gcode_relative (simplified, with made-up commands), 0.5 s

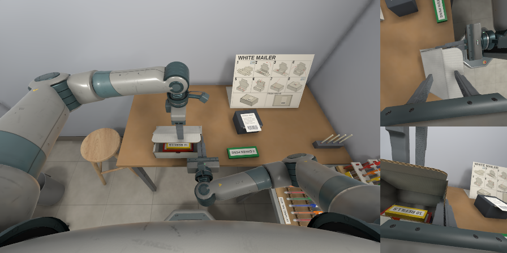R 500 -56 873, 98 1 -19, 1 -100 2, 2. L 493 33 979, 0 0 -100, -100 1 0, 70. Base. Head -1 56. Camera 126 -1 1537, 56 -1 -83, -1 -100 0

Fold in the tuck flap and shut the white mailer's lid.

T1 G91 G1 X0.0 Y0.1 Z0.0 A0.0 B0.0 C0.0 S0.0
T2 G91 G1 X2.4 Y-0.5 Z-33.4 A0.1 B-10.5 C-0.1 S40.6
